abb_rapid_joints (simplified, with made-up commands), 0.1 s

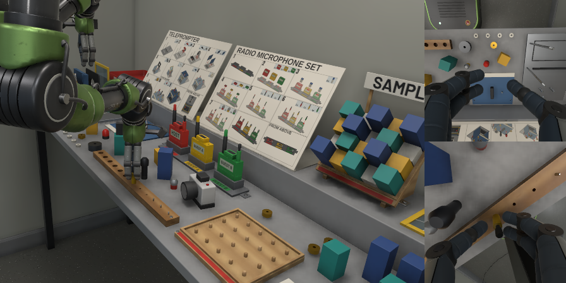R joints -39 -20 104 14 -51 155, 298 -22 51, -4 -6 -100, -53 -85 7, 20, tips 0 -19 146, 12 18 147, -12 18 146. L joints 24 -13 135 -34 -99 -133, 328 399 272, 0 0 -100, 11 99 -1, 31, tips 0 25 145, 12 -23 147, -12 -24 146. Torso joints 824. Base. Camera -111 -848 501, 59 73 -36, 79 -60 8
T_ROB_R: MoveAbsJ [-39.1,-20.2,104.4,14.2,-50.6,155.1], v10, fine, tool0;
T_ROB_R: g_MoveTo 20.0;
T_ROB_R: Set_thumb [0.0,-19.1,145.6];
T_ROB_R: Set_index [11.5,18.1,146.6];
T_ROB_R: Set_middle [-11.5,18.0,146.5];
T_ROB_L: MoveAbsJ [24.2,-12.5,135.4,-34.0,-98.6,-133.0], v10, fine, tool0;
T_ROB_L: g_MoveTo 31.3;
T_ROB_L: Set_thumb [0.0,24.9,145.3];
T_ROB_L: Set_index [11.5,-23.2,146.6];
T_ROB_L: Set_middle [-11.5,-23.7,146.4];
Set_torso [824.3];
Set_base [0.0,0.0,0.0];

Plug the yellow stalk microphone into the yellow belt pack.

T_ROB_R: MoveAbsJ [-39.3,-20.1,103.2,14.2,-49.3,154.9], v50, fine, tool0;
T_ROB_R: g_MoveTo 19.7;
T_ROB_R: Set_thumb [0.0,-18.8,145.6];
T_ROB_R: Set_index [11.5,18.5,146.6];
T_ROB_R: Set_middle [-11.5,17.6,146.5];
T_ROB_L: g_MoveTo 31.2;
T_ROB_L: Set_thumb [0.0,25.0,145.3];
T_ROB_L: Set_index [11.5,-23.4,146.5];
T_ROB_L: Set_middle [-11.5,-22.9,146.3];
